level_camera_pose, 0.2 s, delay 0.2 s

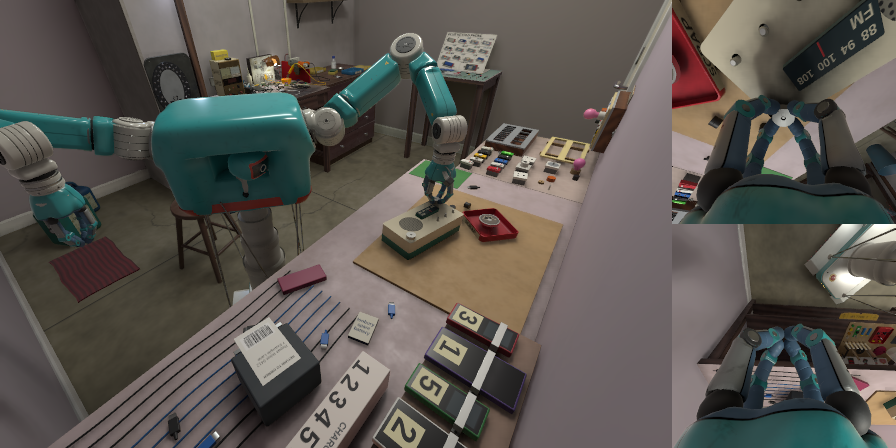R -561 421 520, 1 100 0, 99 0 16, 5, tips 0 -9 124, 9 0 124, 0 9 123, -9 0 123. L 290 517 802, 0 100 0, -74 0 -67, 16, tips 0 14 122, 15 0 122, 0 -16 122, -15 0 122. Base. Camera 598, -1 60 80, 100 2 0
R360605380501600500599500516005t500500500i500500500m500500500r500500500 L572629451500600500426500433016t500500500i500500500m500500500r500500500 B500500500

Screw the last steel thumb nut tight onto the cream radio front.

R360605380501600500599499516004m500500499 L572630450500600500411500455002t500476483i468500475m500533474r531500476
